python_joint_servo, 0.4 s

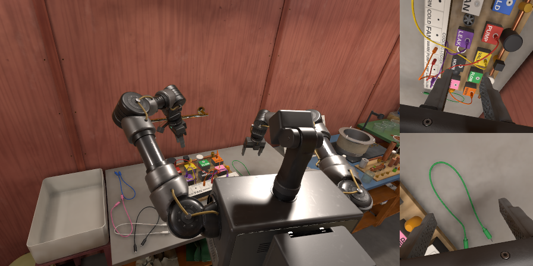R joints 105 16 -125 68 -60 14 -28, 690 -234 138, 21 -3 -98, -13 -99 0, 90. L joints 124 27 -121 86 -62 34 80, 601 212 300, 7 -23 -97, 95 30 0, 40. Torso joints 719. Camera -329 333 922, 84 -19 -51, -18 -98 7
right.servo_j([1.834, 0.282, -2.181, 1.183, -1.052, 0.242, -0.497])
right.gripper.move(0.090)
left.servo_j([2.171, 0.476, -2.108, 1.506, -1.089, 0.601, 1.403])
left.gripper.move(0.040)
torso.move(0.719)

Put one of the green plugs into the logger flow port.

right.servo_j([1.809, 0.287, -2.184, 1.183, -1.023, 0.218, -0.510])
left.servo_j([2.171, 0.475, -2.108, 1.505, -1.089, 0.601, 1.403])
